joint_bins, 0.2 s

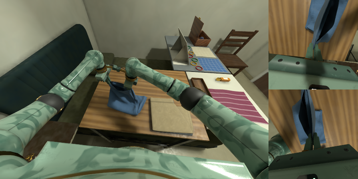R joints 63 -2 -69 69 83 -101 13, 492 84 984, 14 19 -97, 98 -16 11, 5. L joints 47 28 -37 84 92 -123 -27, 528 227 987, 9 -12 -99, -98 16 -11, 5. Torso joints 436. Base. Camera 111 7 1466, 61 6 -79, 9 -100 0

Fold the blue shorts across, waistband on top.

133 129 129 134 135 120 136 10 133 131 126 134 138 121 138 11 118 128 128 128
